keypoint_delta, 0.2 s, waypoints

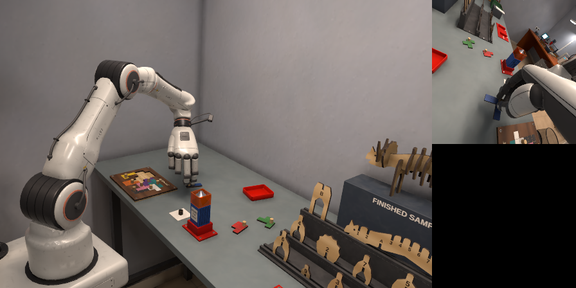R -74 594 1222, -1 100 0, 16 0 -99, 1, tips 21 56 177, 34 79 178, 9 77 177, -14 58 88, -31 56 79. Base. Camera 665, 2 34 94, 100 -5 0

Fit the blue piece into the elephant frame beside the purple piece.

R485499513497500495501500505t500502499i499498499m500500500r500500501l501500500
